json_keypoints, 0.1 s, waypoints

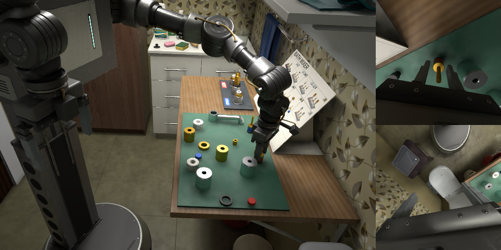R 350 -260 1210, 0 0 -100, 0 100 0, 110. L 665 253 926, 0 0 -100, -23 -97 0, 41. Base. Camera 740 -531 1561, -34 74 -58, 90 44 4
{"right": {"points": [350.5, -260.0, 1330.2, 350.3, -324.9, 1210.1, 350.4, -194.9, 1210.2]}, "left": {"points": [665.1, 253.3, 1046.2, 658.4, 223.6, 926.2, 672.1, 282.7, 926.1]}, "base": [0.0, 0.0, 0.000]}

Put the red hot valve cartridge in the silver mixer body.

{"right": {"points": [350.4, -260.1, 1330.1, 350.3, -325.0, 1210.0, 350.4, -195.0, 1210.1]}, "left": {"points": [664.2, 253.7, 1046.5, 660.2, 235.6, 926.5, 668.5, 271.4, 926.5]}, "base": [0.3, 0.0, 0.001]}
